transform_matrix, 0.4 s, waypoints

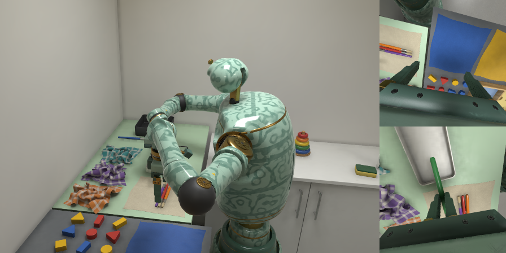R 438 -81 85, 1 0 -100, -100 -2 -1, 12. L 329 296 203, 0 0 -100, -1 100 0, 110. Base. Camera 110 1235 857, 13 -91 -40, -99 -15 3
right matrix: 0.023 -1.000 0.008 0.438 -1.000 -0.023 -0.003 -0.081 0.003 -0.008 -1.000 0.085; gripper: 0.012
left matrix: -1.000 -0.009 -0.001 0.329 -0.009 1.000 0.000 0.296 0.001 0.000 -1.000 0.203; gripper: 0.110
base: 0.000 0.000 0.000

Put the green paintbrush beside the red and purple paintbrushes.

right matrix: 0.010 -1.000 0.009 0.380 -1.000 -0.010 0.003 0.027 -0.003 -0.009 -1.000 0.078; gripper: 0.009
left matrix: -1.000 -0.009 0.000 0.329 -0.009 1.000 -0.001 0.296 0.000 -0.001 -1.000 0.203
